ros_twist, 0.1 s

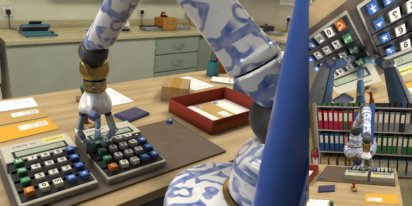R 486 185 75, 0 -2 -100, 80 60 -1, 29, tips 0 -23 145, 17 11 145, -20 12 146. Base. Camera -241 437 487, 80 -48 -36, -49 -87 6

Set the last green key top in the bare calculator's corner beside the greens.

twist: {linear: {x: 0.018, y: -0.036, z: 0.039}, angular: {x: 0.00, y: 0.00, z: 0.00}}
gripper: {position: 0.030}
thumb: {thumb_x: 0.000, thumb_y: 0.000, thumb_z: 0.000}
index: {index_x: 0.009, index_y: 0.000, index_z: 0.000}
middle: {middle_x: 0.000, middle_y: 0.000, middle_z: 0.000}
cmd_vel: {linear: {x: 0.000, y: 0.000}, angular: {z: 0.00}}
